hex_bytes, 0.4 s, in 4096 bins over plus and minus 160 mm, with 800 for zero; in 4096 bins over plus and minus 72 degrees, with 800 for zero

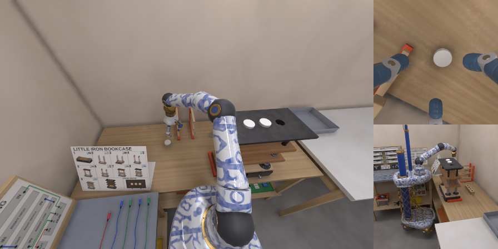R -98 638 564, -1 100 1, -98 -1 -22, 68, tips 0 -42 146, 37 21 146, -36 21 147. Base. Head -6 46. Camera 1607, 0 72 70, 100 0 0

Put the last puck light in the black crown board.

6BCA10BE07F37F58D684E800800800800800800800800800800800800800800
